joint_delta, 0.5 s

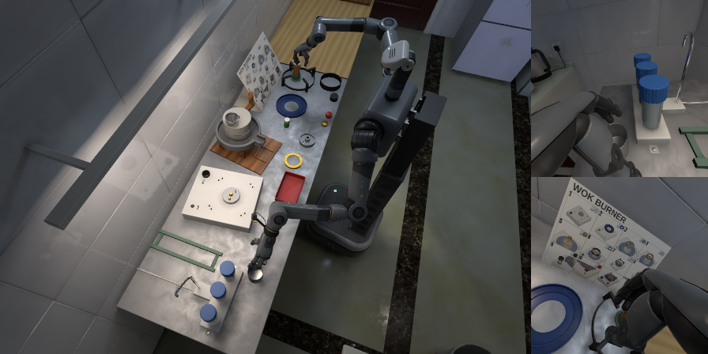R joints 75 84 -73 90 -95 62 -147, 605 -299 1073, -15 2 -99, 98 -10 -15, 35, tips 17 21 123, 26 73 125, 6 73 125, -13 40 67. L joints -23 40 38 97 8 -76 103, 273 787 961, 41 24 -88, 51 -86 1, 85, tips 17 4 124, 28 -98 125, 6 -98 125, -13 -40 67. Torso joints 706. Base. Camera 2 1141 2293, 27 -46 -85, -86 -51 0

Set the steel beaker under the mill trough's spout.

R500500500500500500500501t499500500i500500500r500500499 L520494514405449538567499t500500500i500500500m500500500r500500500 B500500500
